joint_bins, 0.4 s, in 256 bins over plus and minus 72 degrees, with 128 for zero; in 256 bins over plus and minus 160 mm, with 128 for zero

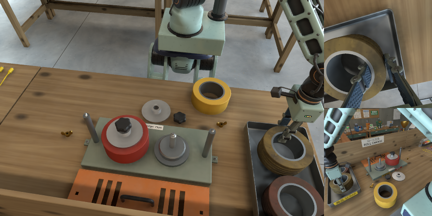R joints -29 45 20 92 -19 46 -34, 424 374 77, 0 1 -100, -100 -2 0, 31. Torso joints 388. Base. Camera 909 30 729, -63 -9 -77, -15 99 1

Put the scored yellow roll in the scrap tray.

127 132 126 128 126 124 129 36 128 128 128 128
